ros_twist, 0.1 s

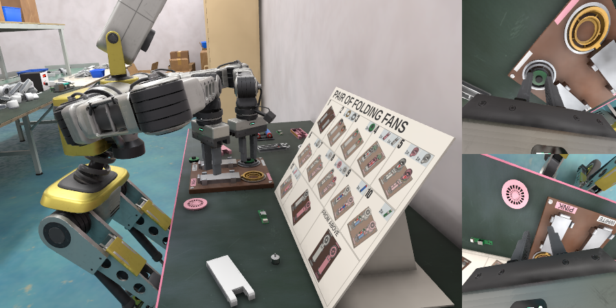R 303 -86 822, 0 0 -100, -69 73 0, 34. L 373 94 788, 0 0 -100, -73 -69 0, 24. Base. Camera 512 -915 1155, -18 93 -33, 98 17 -5

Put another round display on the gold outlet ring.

right_twist: {linear: {x: 0.000, y: 0.000, z: 0.000}, angular: {x: 0.00, y: 0.00, z: 0.00}}
right_gripper: {position: 0.034}
left_twist: {linear: {x: 0.004, y: 0.009, z: 0.061}, angular: {x: 0.00, y: 0.00, z: 0.00}}
left_gripper: {position: 0.024}
cmd_vel: {linear: {x: 0.000, y: 0.000}, angular: {z: 0.00}}
